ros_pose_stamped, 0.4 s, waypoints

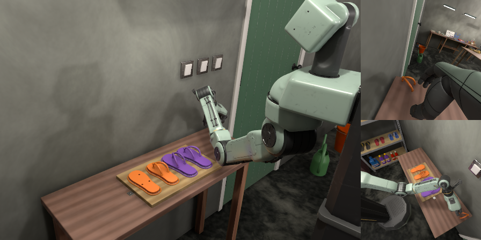R 623 -525 909, 27 -13 -95, -40 -92 1, 62, tips 19 16 149, 31 97 150, 8 97 150, -13 49 80. Camera -122 769 1616, 54 -73 -43, -79 -62 5
pose: {position: {x: 0.6227, y: -0.5248, z: 0.9090}, orientation: {x: 0.968, y: -0.199, z: 0.145, w: 0.037}}
gripper: {position: 0.0620}
thumb: {thumb_x: 0.0195, thumb_y: 0.0157, thumb_z: 0.1488}
index: {index_x: 0.0307, index_y: 0.0967, index_z: 0.1503}
middle: {middle_x: 0.0080, middle_y: 0.0968, middle_z: 0.1498}
ring: {ring_x: -0.0134, ring_y: 0.0486, ring_z: 0.0797}

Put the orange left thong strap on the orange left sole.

pose: {position: {x: 0.6406, y: -0.6052, z: 0.8919}, orientation: {x: 0.958, y: -0.240, z: 0.151, w: 0.048}}
gripper: {position: 0.0619}
thumb: {thumb_x: 0.0196, thumb_y: 0.0161, thumb_z: 0.1488}
index: {index_x: 0.0307, index_y: 0.0969, index_z: 0.1503}
ring: {ring_x: -0.0134, ring_y: 0.0486, ring_z: 0.0791}
